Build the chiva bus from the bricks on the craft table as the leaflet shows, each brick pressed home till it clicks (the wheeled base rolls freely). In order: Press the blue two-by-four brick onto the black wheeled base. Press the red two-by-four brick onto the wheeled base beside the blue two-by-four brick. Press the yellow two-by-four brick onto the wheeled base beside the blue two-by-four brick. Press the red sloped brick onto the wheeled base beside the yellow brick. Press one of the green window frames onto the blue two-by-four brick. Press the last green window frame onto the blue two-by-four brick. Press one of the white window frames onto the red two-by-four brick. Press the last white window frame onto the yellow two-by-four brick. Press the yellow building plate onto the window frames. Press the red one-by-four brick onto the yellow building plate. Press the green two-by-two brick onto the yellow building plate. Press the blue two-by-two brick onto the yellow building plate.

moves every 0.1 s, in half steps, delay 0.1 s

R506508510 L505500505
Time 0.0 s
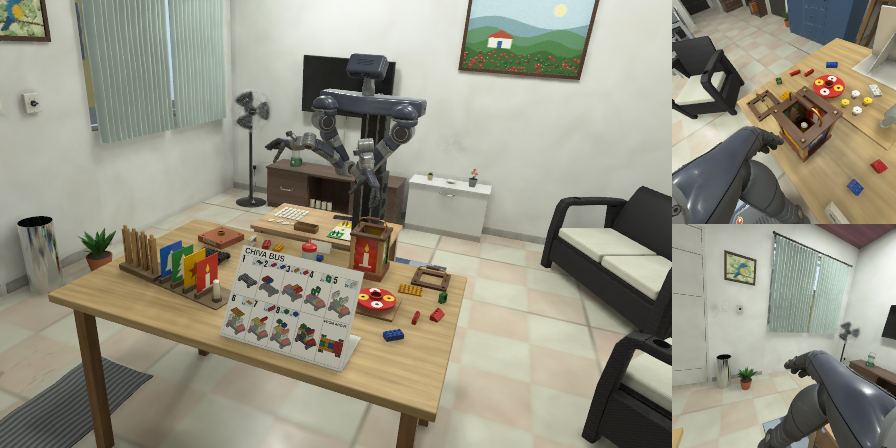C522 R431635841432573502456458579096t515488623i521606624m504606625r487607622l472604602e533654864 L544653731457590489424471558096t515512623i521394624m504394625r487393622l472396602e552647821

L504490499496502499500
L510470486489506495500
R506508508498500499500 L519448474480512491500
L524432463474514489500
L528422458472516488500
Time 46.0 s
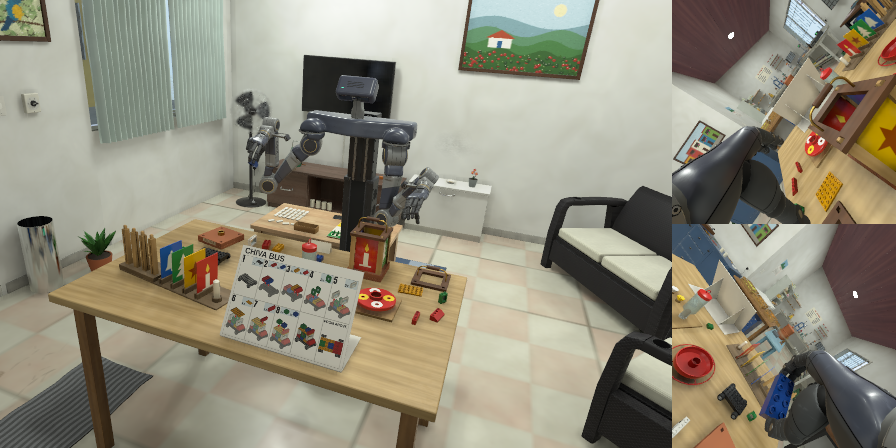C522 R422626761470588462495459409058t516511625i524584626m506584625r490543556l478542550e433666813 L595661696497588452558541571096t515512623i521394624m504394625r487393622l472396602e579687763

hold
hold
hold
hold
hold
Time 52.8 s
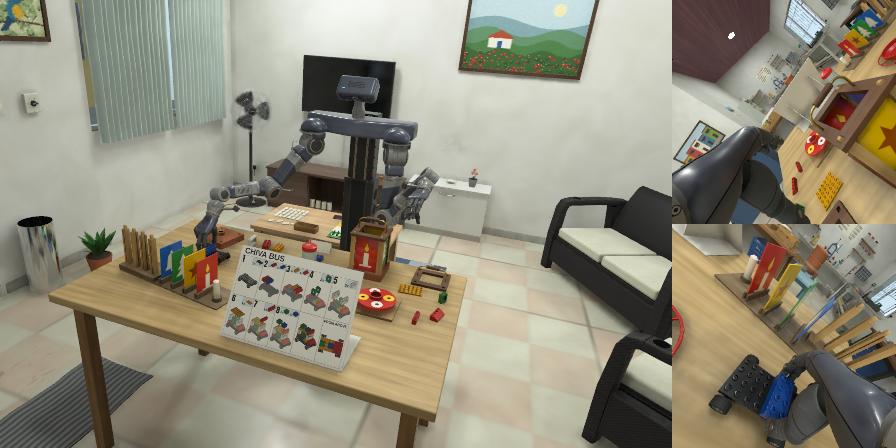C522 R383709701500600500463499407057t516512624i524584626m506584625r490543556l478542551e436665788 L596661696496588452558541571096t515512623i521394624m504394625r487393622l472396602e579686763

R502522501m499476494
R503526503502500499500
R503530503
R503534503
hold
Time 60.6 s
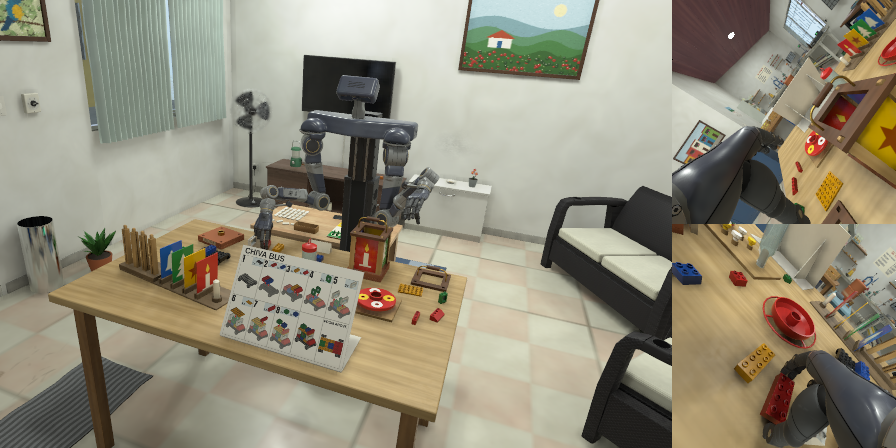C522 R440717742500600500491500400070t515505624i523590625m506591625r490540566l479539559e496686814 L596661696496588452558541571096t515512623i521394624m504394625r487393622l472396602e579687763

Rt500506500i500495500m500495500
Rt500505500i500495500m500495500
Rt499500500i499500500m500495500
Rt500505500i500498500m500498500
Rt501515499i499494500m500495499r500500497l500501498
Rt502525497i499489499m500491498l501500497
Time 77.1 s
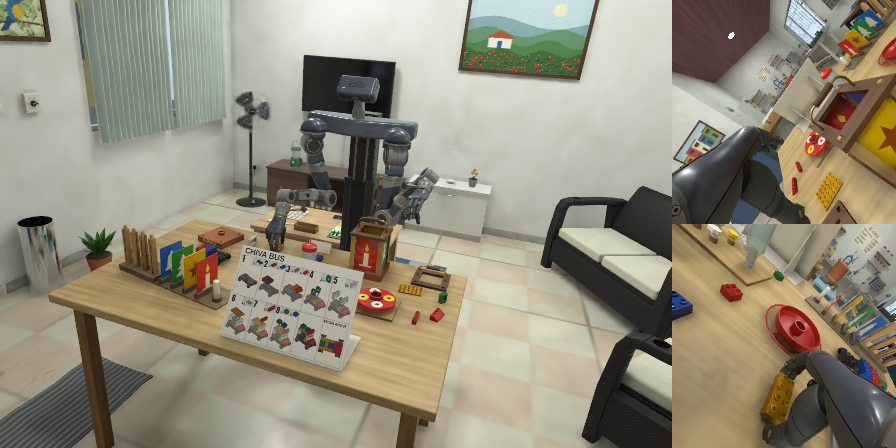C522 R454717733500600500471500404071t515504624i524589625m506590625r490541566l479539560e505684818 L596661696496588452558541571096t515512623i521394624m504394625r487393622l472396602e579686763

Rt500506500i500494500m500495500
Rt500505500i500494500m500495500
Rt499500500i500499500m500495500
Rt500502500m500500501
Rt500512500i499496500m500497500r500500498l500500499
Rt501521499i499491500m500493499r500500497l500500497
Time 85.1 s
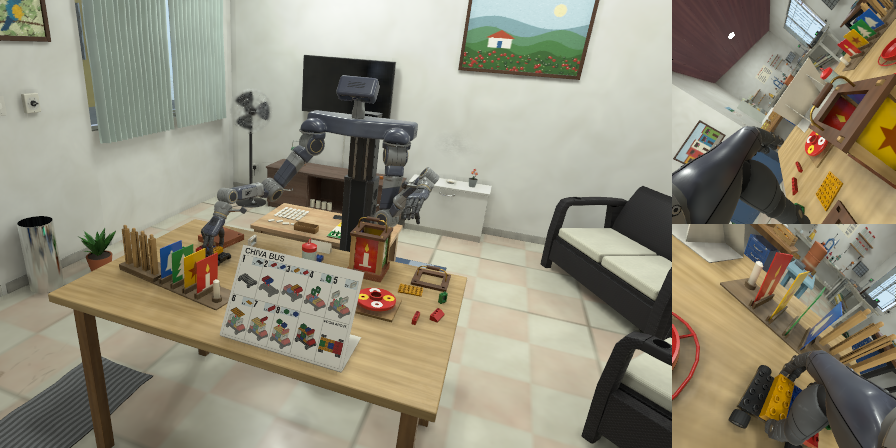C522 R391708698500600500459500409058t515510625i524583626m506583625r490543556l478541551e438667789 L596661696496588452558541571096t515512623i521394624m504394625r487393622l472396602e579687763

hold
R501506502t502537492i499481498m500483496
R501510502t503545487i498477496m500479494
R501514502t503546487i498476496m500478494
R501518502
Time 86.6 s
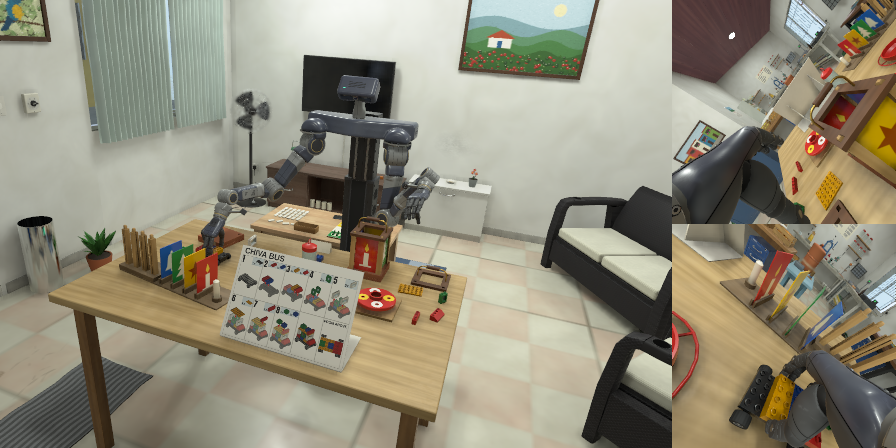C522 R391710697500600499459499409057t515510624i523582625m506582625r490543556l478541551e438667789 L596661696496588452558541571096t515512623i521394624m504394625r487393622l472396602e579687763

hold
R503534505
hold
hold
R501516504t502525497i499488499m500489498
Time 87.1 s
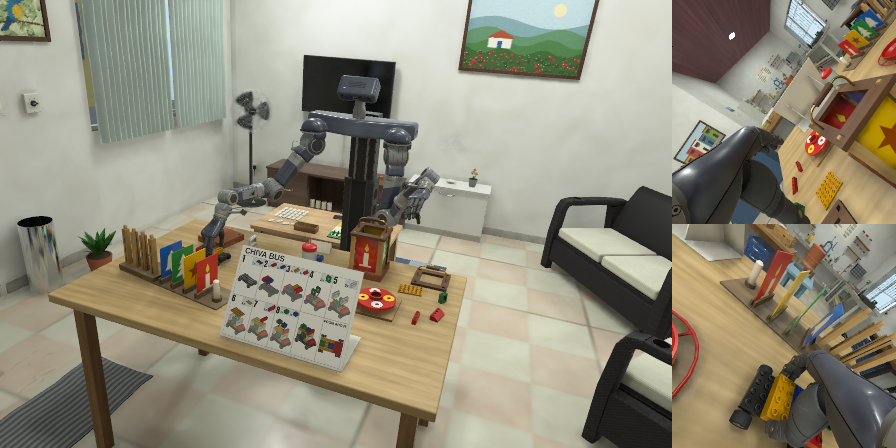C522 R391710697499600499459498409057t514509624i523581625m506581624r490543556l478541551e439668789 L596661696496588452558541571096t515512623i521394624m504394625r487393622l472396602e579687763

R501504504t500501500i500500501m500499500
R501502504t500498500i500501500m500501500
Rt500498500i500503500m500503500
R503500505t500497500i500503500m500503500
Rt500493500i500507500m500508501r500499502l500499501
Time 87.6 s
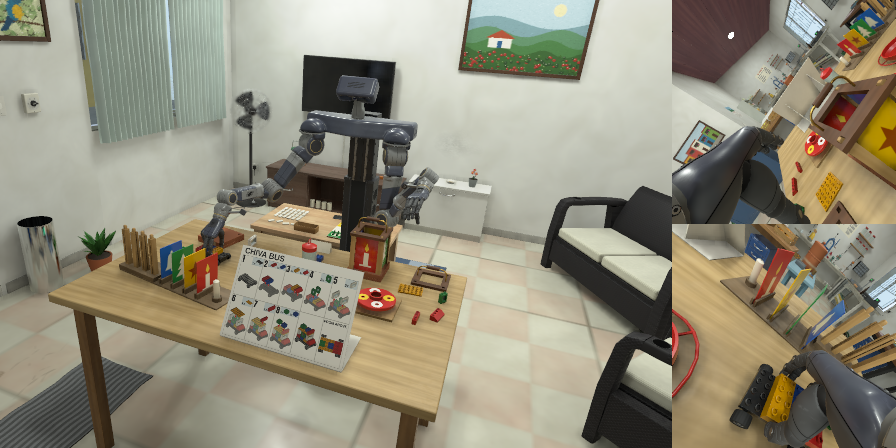C522 R391710698500600500459500409063t515506624i523584626m506584624r490543556l478541551e439668789 L595661695497588452558541571096t515512623i521394624m504394625r487393622l472396602e579687762

R501494502t500490500i500512500m500514501r500498504l501497503
R502490501t500494500i500509500m500510501r500499503l500498505
R500476500i500504500m500503500r500499506
R500464500t501501500l500500502
R501458502r500499505l501501503e485488500
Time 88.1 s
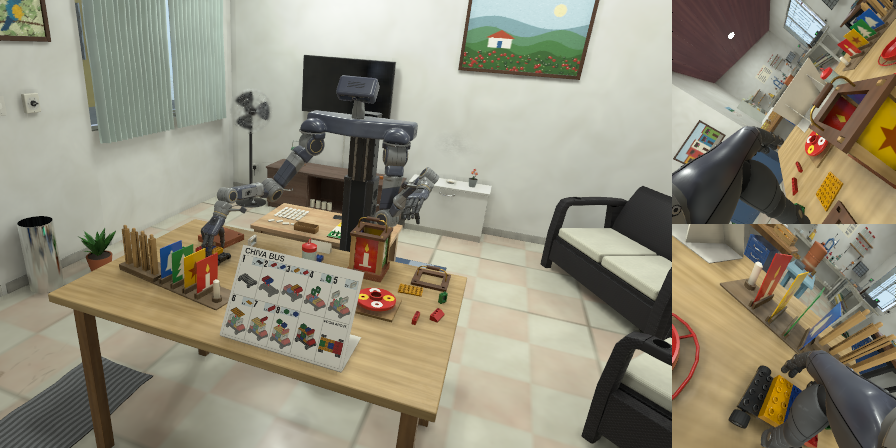C522 R391707698500600500459500409082t514498624i524595626m506596626r490541562l478539556e438667789 L595661696497588452558541571096t515512623i521394624m504394625r487393622l472396602e579687762

R501460502r500500502
R502474501t500501500r500500502l500500503
hold
R502498501
Rl501500501
R501496502499500502500
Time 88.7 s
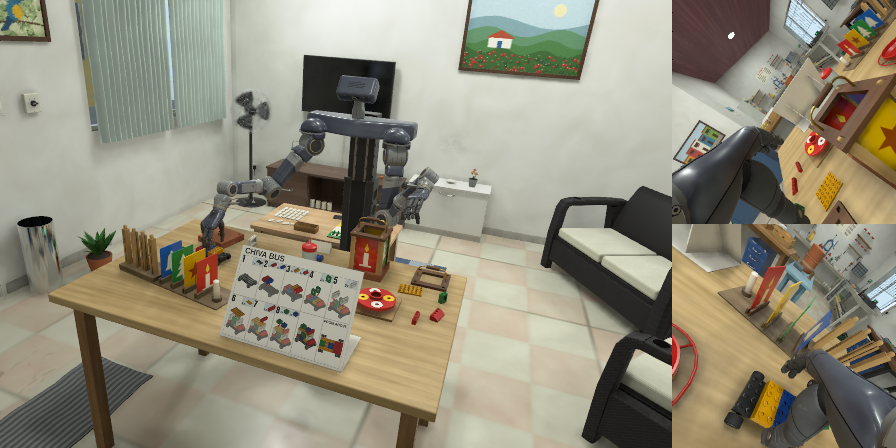C522 R391700698500600500459500409080t515499624i524595626m506595625r490540566l478539559e436665789 L595661696497588452558541571096t515512623i521394624m504394625r487393622l472396602e579687763

R503480503492500506500
R503458505487500511500
R503438505481500516500
R505424505482500514500
R503416503495500503500
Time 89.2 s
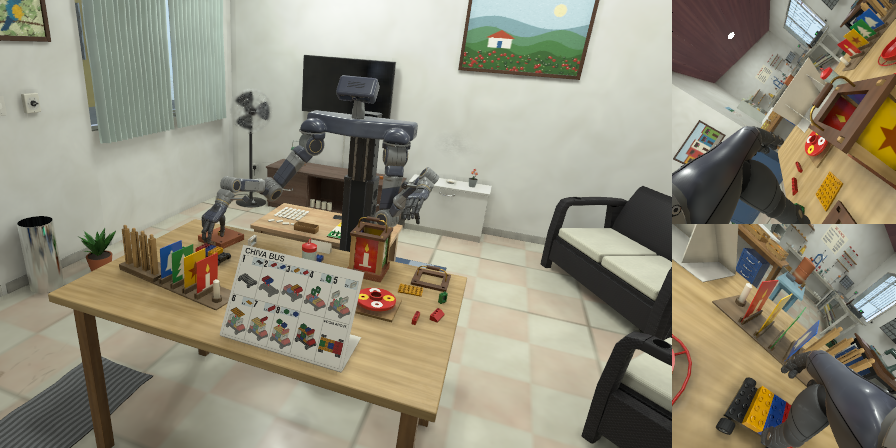C522 R391692698492599491459488409080t515499624i524595626m506595625r490540566l479539560e438668792 L595661696497588452558541571096t515512623i521394624m504394625r487393622l472396602e579687763

R501416498510500492500
R499430496516500488500
R499450498516500486500
R500468500513500491500
R501480502507500496500
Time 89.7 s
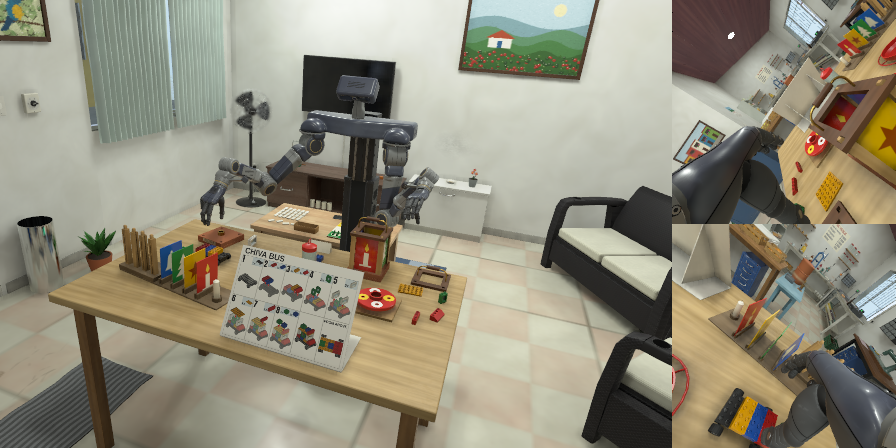C522 R391673697498600497459496409080t515499624i524595626m506595625r490540566l479539560e430658786 L595661696497588452558541571096t515512623i521394624m504394625r487393622l472396602e579687763

hold
hold
hold
hold
hold
B504502500
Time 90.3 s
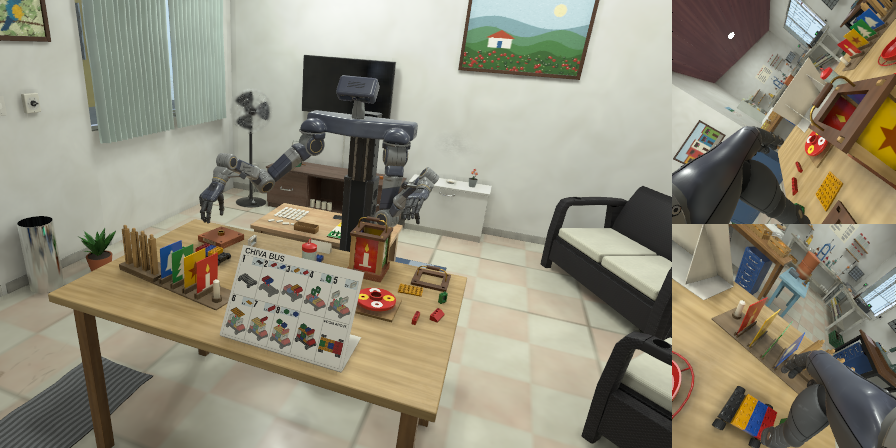C522 R391670698500600500459500409080t515499624i524595626m506595625r490540566l479539560e429655784 L595661696497588452558541571096t515512623i521394624m504394625r487393622l472396602e579687763

B514507501
B527514501
B538520501
R503502488 B542522501
B538520502
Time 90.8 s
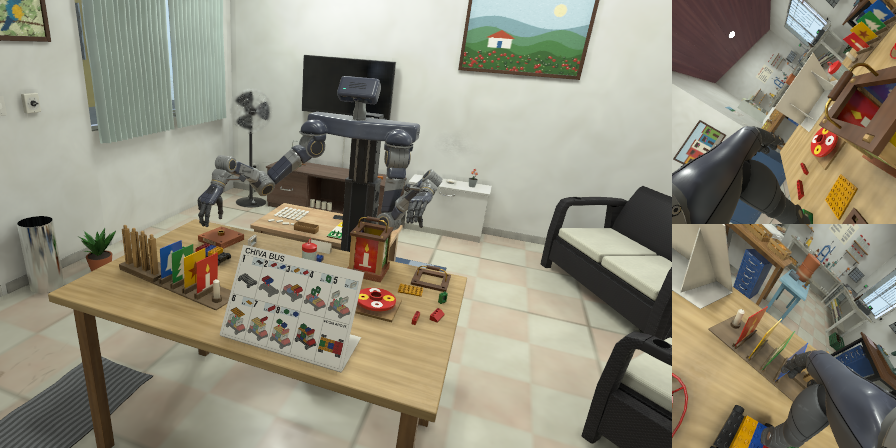C522 R393670683500600500459500409080t515499624i524595626m506595625r490540566l479539560e430655772 L597661682497587452557541571096t515512623i521394624m504394625r487393622l472396602e580687751

B528514502
B513507501
hold
hold
hold
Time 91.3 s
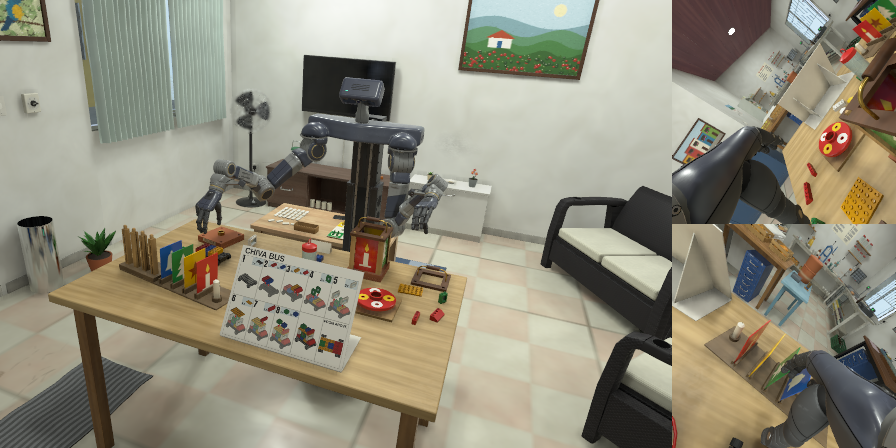C522 R395670671500600500459500409080t515499624i524595626m506595625r490540566l479539560e432656758 L599661671497588452557541571096t515512623i521394624m504394625r487393622l472396602e582687737

hold
hold
R503500497500500500500
hold
hold
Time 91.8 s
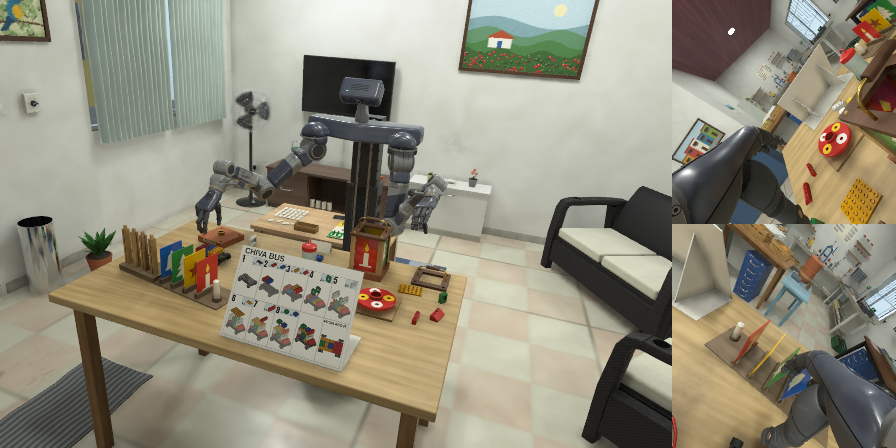C522 R395671671500600500460500409080t515499624i524595626m506595625r490540566l479539560e432655758 L599661670497588452557541571096t515512623i521394624m504394625r487393622l472396602e582687737

hold
hold
hold
Li501500500r500513502l500503502
Li502500500m501500500r500540494l502524507
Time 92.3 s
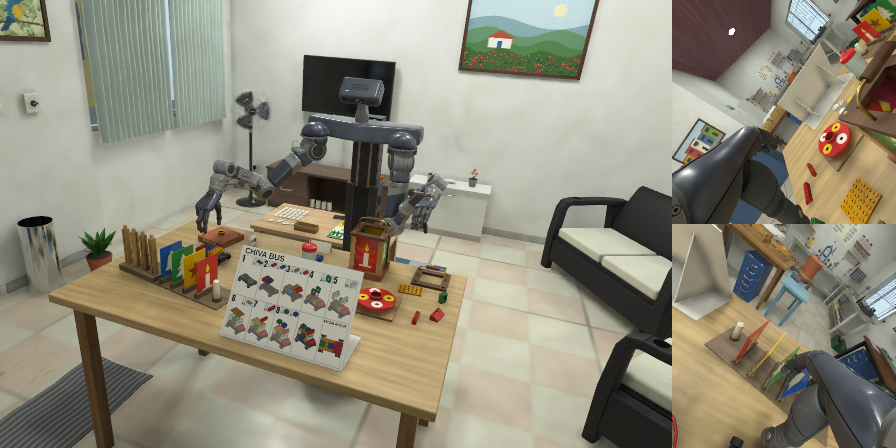C522 R394671671500600500459500409080t515499624i524595626m506595625r490540566l479539560e432655758 L599661671497588452557541571096t515512623i521394624m504394625r487393622l472396602e582687737

Lm502500500r502561468l506556494
Li502500500m502500500r503552450l507562465
Lr502526453l504539454
Lr501506474l502511463
Ll501500487
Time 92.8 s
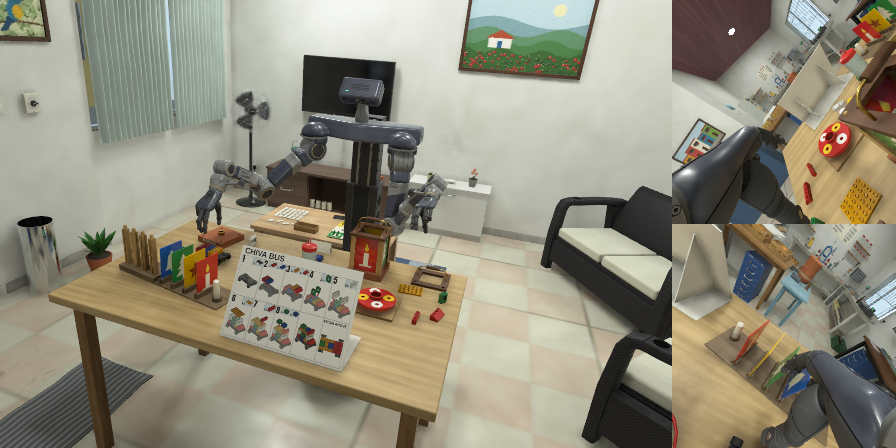C522 R395670671500600500459500409080t515499624i524595626m506595625r490540566l479539560e432655758 L599661671497588452557541571096t515512623i524395624m506394625r490460572l478463569e582687737

Lt500499501i500503501m500502500r500500496l501499495
R505498512495498503500 L504506485502500501500t500495501i500508501m500505500
R512496524489498510500 L510516461508500500500t500496501l500499498
R522494541484496514500 L514524438513500497500t500493501m500505500
R531492556478492519500 L519530420513500497500t500497501i500499500m500501500
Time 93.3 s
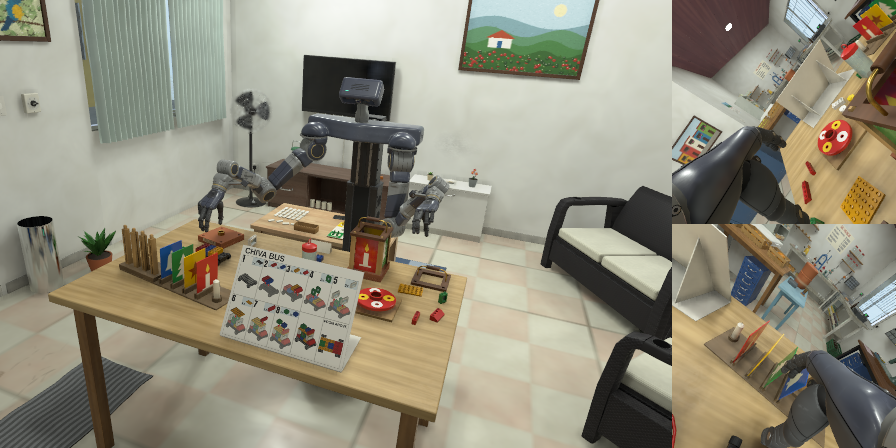C522 R396670674495600495461493408080t515499624i524595626m506595625r490540566l479539560e433659761 L600663665497590456557538573093t515508624i524402625m506398625r490460566l479461560e582686734

R537490572478490519500 L519534412511500497500t500489502i500503501m500504501r500499499l500500499
R544488584481490518500 L519536412510500494500t500499500i500501500m500501500r500499500
R545488588488490515500 L519536412506500493500t500492501i500505500m500504500r500500499
R545488588495488511500 L519536412502500494500t500487501i499507501m500507500r500500497l501500497
R544488586498488506500 L519536412500500494500t500503499i500498500m500501500r500500499l501500500
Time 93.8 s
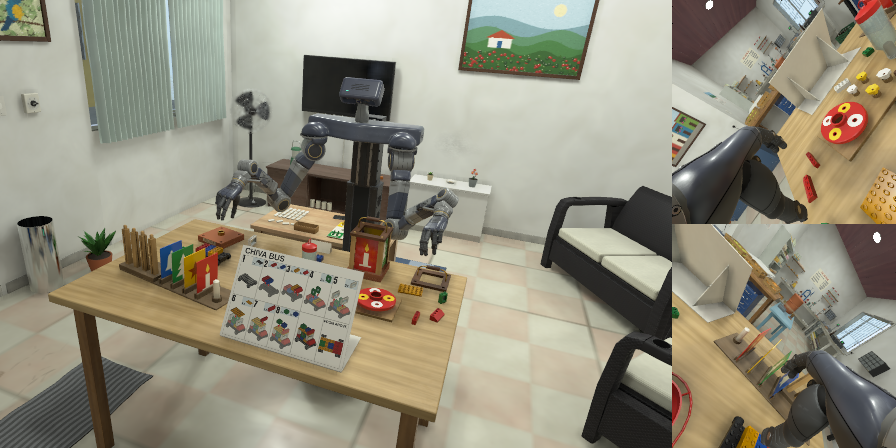C522 R407667695480595477472472408080t515499624i524595626m506595625r490540566l479539560e449676779 L605674641501594465559528576080t515500625i524406626m506402625r490460565l478461559e583682718

R542488585499488504500e544522538 L519536412498500493500r500500502l500500501
R496502493500500500500e495498497 L499498502500500500500r500500502l500500502
Lr500500502
L499502498
hold
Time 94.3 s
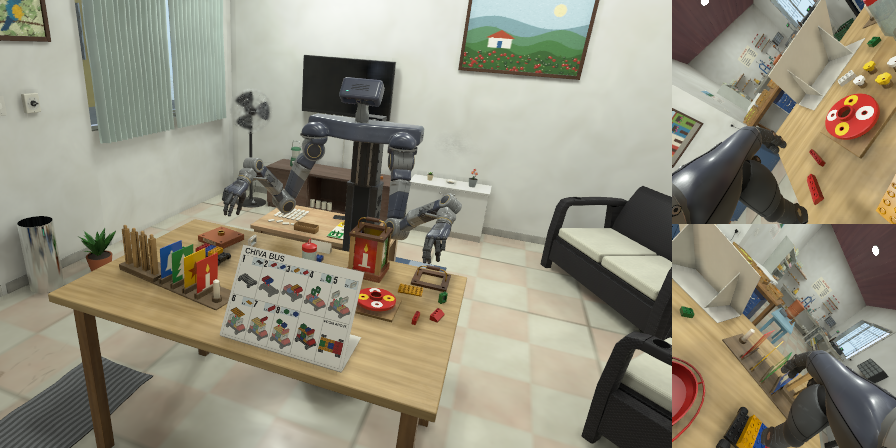C522 R410666700478594475476470408080t515499624i524595626m506595625r490540566l479539560e455680783 L606676634502594465560527576086t515504624i524403626m506403626r490460566l479461560e583680714

hold
R511494528498498501500 L497488528496500501500
R525492554495494505500 L492476554493500502500
R537490578494490509500 L486468577491500504500
R546488591493488511500 L482462590491500504500
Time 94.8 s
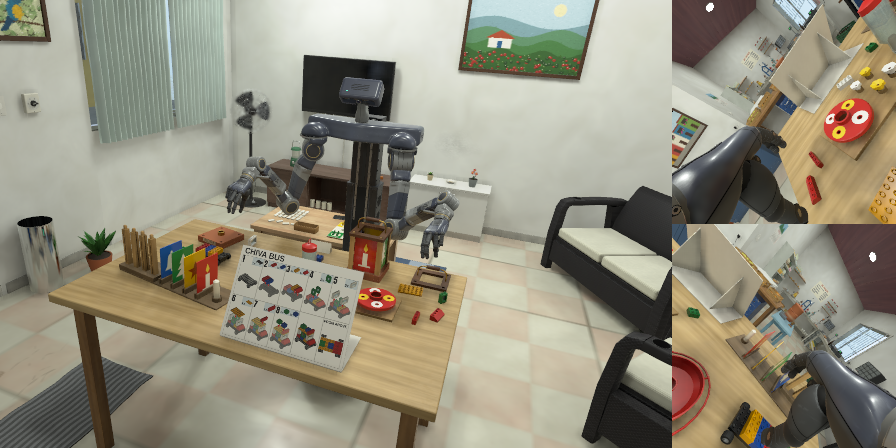C522 R413665708477593472479467408080t515499624i524595626m506595625r490540566l479539560e459682785 L605673642501592462559530575086t515504624i524403626m506403626r490460566l479461560e583682718

R549488596494488509500 L483460595491498504500
R546488593494488509500 L484462591488498505500
R539490579494490509500 L485468579490500506500
R531494562496492507500 L488476561495502505500
R518496540 L492486539498500501500
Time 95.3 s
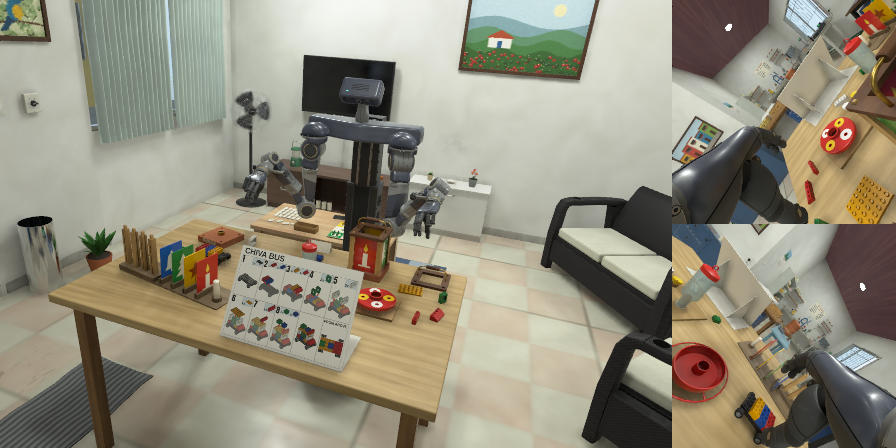C522 R425662731471588463492459409080t515499624i524595626m506595625r490540566l479539560e481687787 L600663665498588453557540572086t515504624i524403626m506403626r490460566l479461560e582686734

R509498521500496500500 L497492520498500501500
R504500509500498500500 L500496508
hold
hold
hold
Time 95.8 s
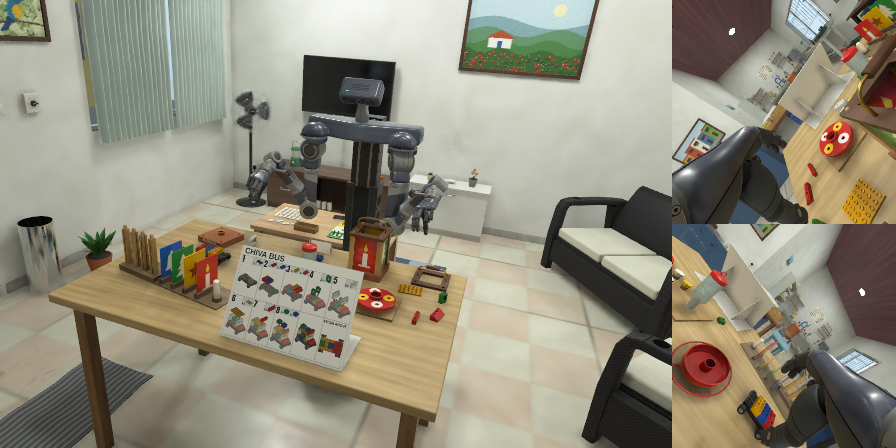C522 R427661735470588462494459409080t515499624i524595626m506595625r490540566l479539560e485687787 L599661669497588452557541571086t515504624i524403626m506403626r490460566l479461560e582687737

hold
L499498502
R499500502 L499496502
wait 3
B499502500
B498506500
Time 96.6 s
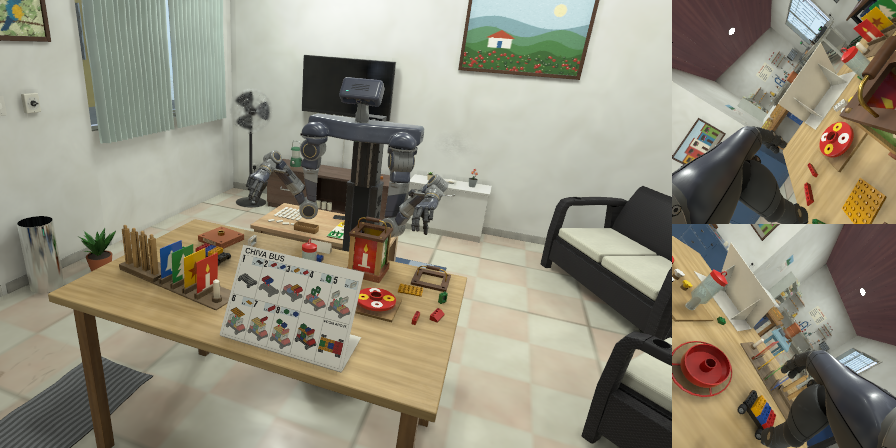C522 R427662735471588462494459409080t515499624i524595626m506595625r490540566l479539560e485687787 L599661669497588452557541571086t515504624i524403626m506403626r490460566l479461560e582687736

B495512499
R505498503 B493520499
B490527498
B488533497
B486538497
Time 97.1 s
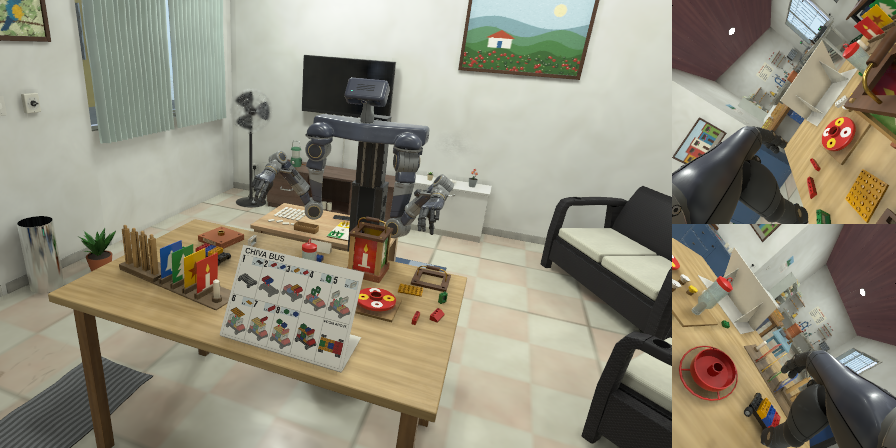C522 R435662736471588462494459409080t515499624i524595626m506595625r490540566l479539560e494687787 L607661668497588452557541571086t515504624i524403626m506403626r490460566l479461560e591687736

B484543497
B482548496
L502500501 B480552496
B479556496
B478560495
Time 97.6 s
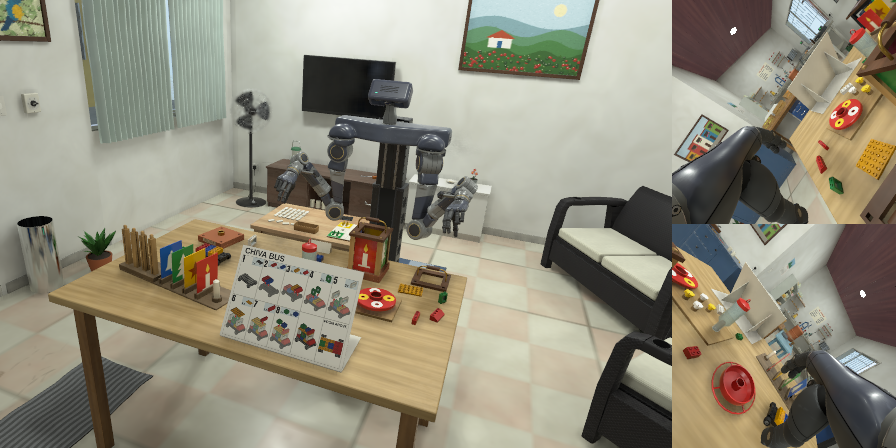C522 R461662737470588463493459409080t515499624i524595626m506595625r490540566l479539560e520687787 L632661667496588452558541570086t515504624i524403626m506403626r490460566l479461560e617687735

B477563495
B476564495
B476565495
B476566495
B475567495
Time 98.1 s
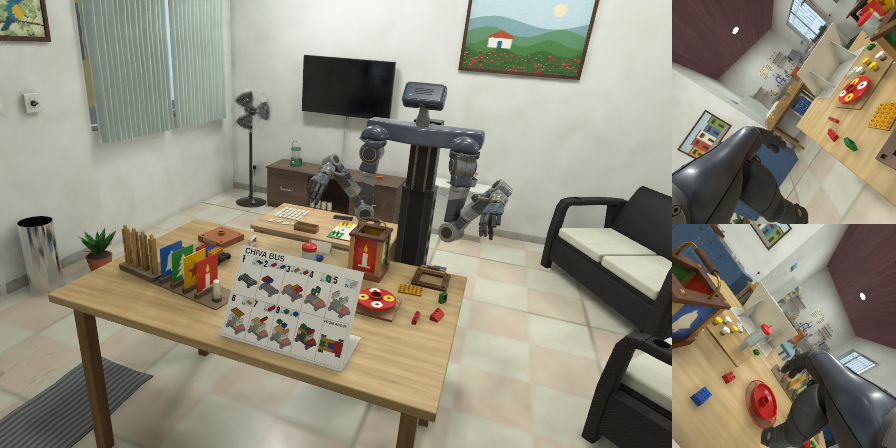C522 R498662738469588463491459409080t515499624i524595626m506595625r490540566l479539560e558687787 L668661665495588452560541569086t515504624i524403626m506403626r490460566l479461560e653687733

B476566495
B476564495
B477562495
B478559495
B478556493
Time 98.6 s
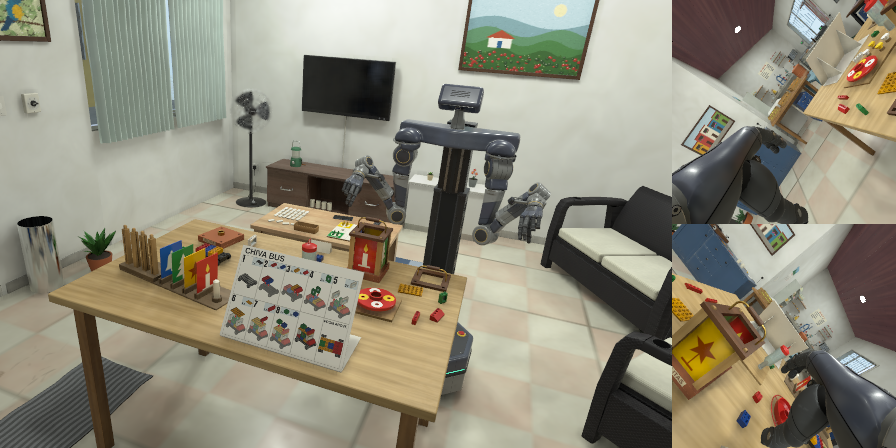C522 R536661737468588464490459409080t515499624i524595626m506595625r490540566l479539560e596687785 L705661661494588452561541568086t515504624i524403626m506403626r490460566l479461560e691687730

B478552494
B480547496
B483541498
B486536498
B489530499
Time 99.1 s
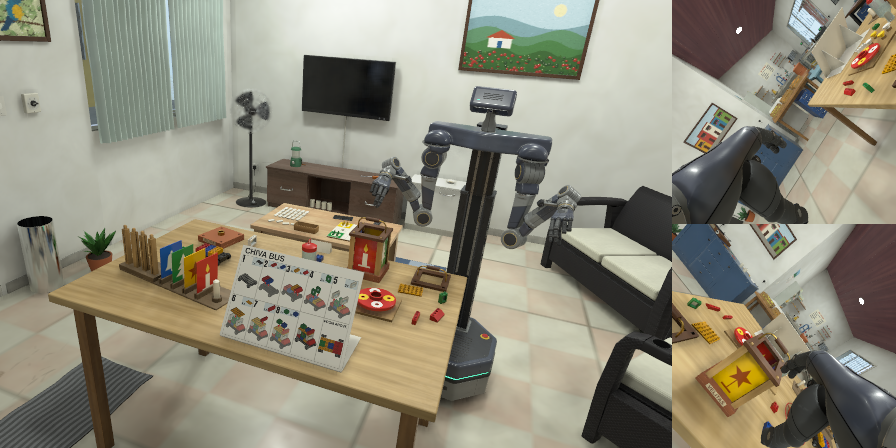C522 R565661740467587464487458410080t515499624i524595626m506595625r490540566l479539560e626687785 L732660660493587452562542566086t515504624i524403626m506403626r490460566l479461560e720687730

B493525499
B496520499
B498513499
B499506499
B502505493
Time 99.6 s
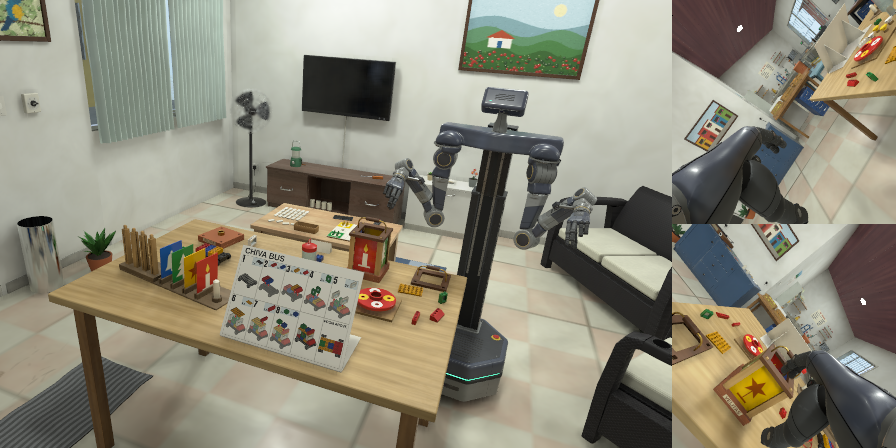C522 R579661736467588465487459409080t515499624i524595626m506595625r490540566l479539560e640687784 L745662656492588453562541567086t515504624i524403626m506403626r490460566l479461560e733687726

B507512481
B513522465
B519532451
B523539441
B526542435
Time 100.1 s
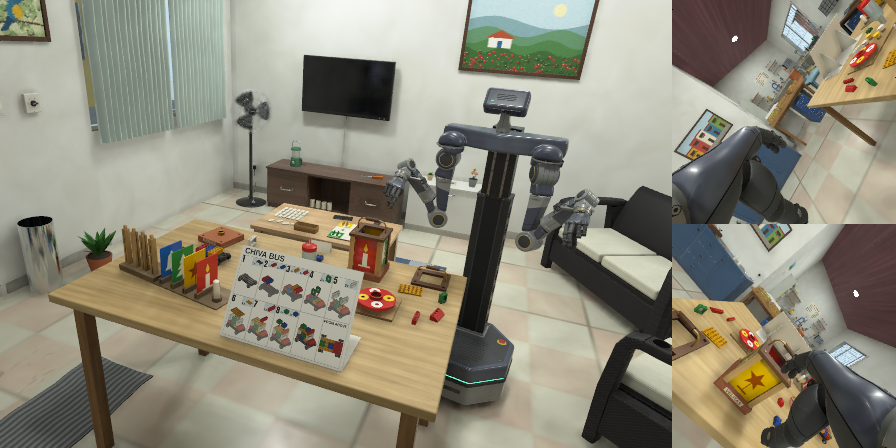C522 R580662741464588468478459412080t515499624i524595626m506595625r490540566l479539560e646687781 L738661645488587453569541560086t515504624i524403626m506403626r490460566l479461560e733687714

B527543432
R495502503 B526541434
B523538440
B519532449
B514524462
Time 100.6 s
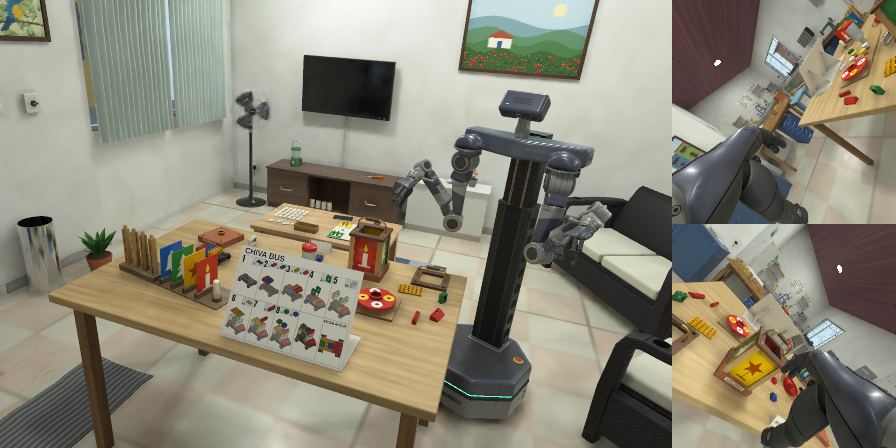C522 R588662747457588478457459419080t515499624i524595626m506595625r490540566l479539560e662687770 L717661615477588458581541541086t515504624i524403626m506403626r490460566l479461560e730687684

B509514477
hold
hold
hold
hold
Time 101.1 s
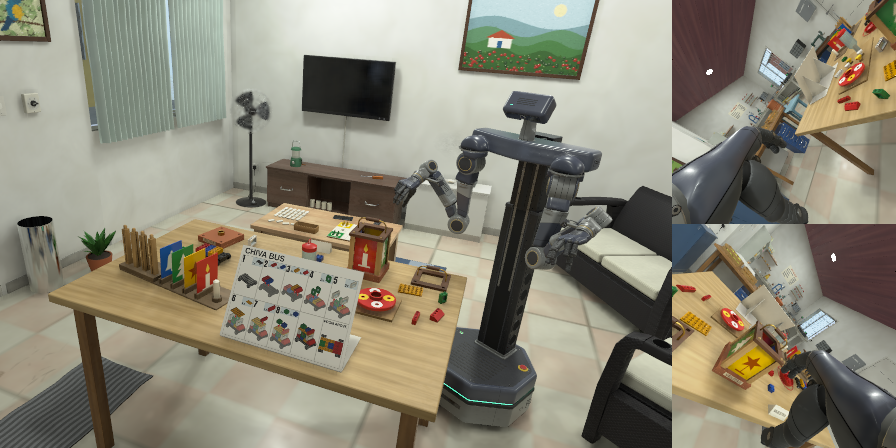C522 R591662749456588481451459423080t515499624i524595626m506595625r490540566l479539560e666687766 L709661607474588460584541535086t515504624i524403626m506403626r490460566l479461560e727687675

hold
hold
hold
hold
L474504504504498499500
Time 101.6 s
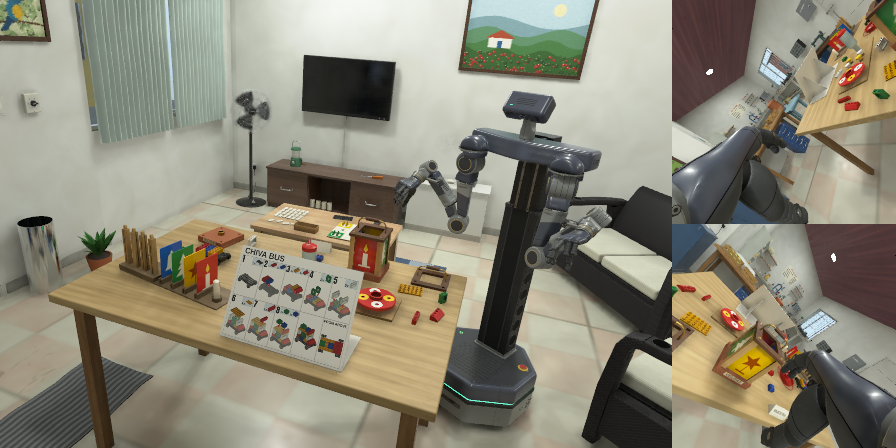C522 R591662749456588481451459423080t515499624i524595626m506595625r490540566l479539560e666687766 L709661607474588460584541535086t515504624i524403626m506403626r490460566l479461560e727687675

L446512502506494500500
L421520500509490498500
L407522500513488499500
L400522503512488501500
L398524502510488503500
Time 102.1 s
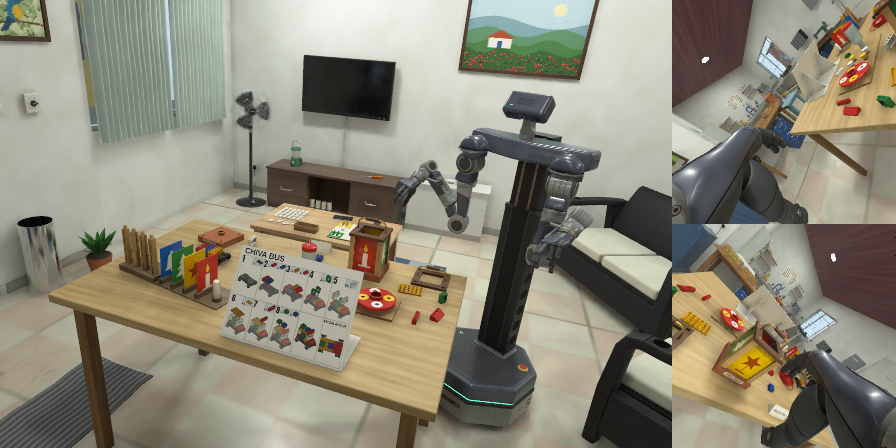C522 R591662749456588481451459423080t515499624i524595626m506595625r490540566l479539560e666687766 L693665607477591465582537543086t515504624i524403626m506403626r490460566l479461560e730687681

L398526502509488504500
L400524503508488508500
L400524503508490510500
L400526503508490510500
L401526501508488510500
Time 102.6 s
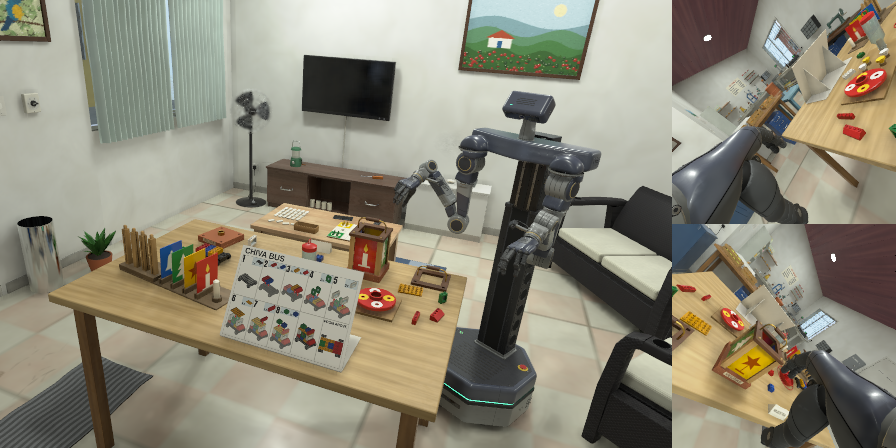C522 R591662749456588481451459423080t515499624i524595626m506595625r490540566l479539560e666687766 L665673608477593471576536555086t515504624i524403626m506403626r490460566l479461560e730687681

L399524500508488510500
L399524500508490508500
L399526500509490506500
L399528500512488501500
L401530501516488494500
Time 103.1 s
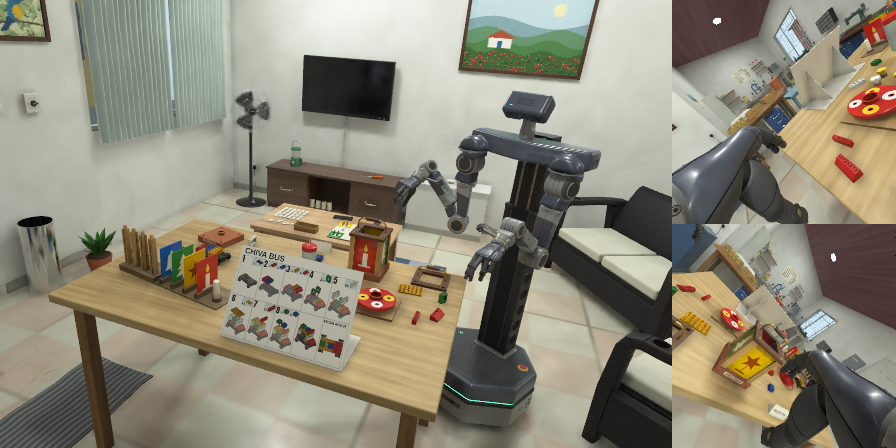C522 R591662749456588481451459423080t515499624i524595626m506595625r490540566l479539560e666687766 L636680609473593477567536565086t515504624i524403626m506403626r490460566l479461560e719685676

L407542500518486486500
L418558499519486482500
L441570497522488479500
L466578497521488476500
L485570496515492481500
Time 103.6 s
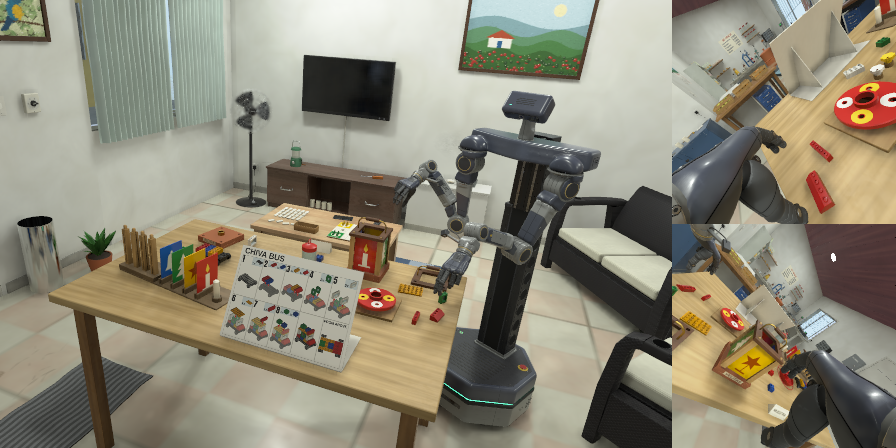C522 R590662749456588481451459423080t515499624i524595626m506595625r490540566l479539560e666687766 L613694610489599491562514577086t515504624i524403626m506403626r490460566l479461560e698677670

L496556499512496487500
L502536499
L502518499
L502508499500498500500
hold
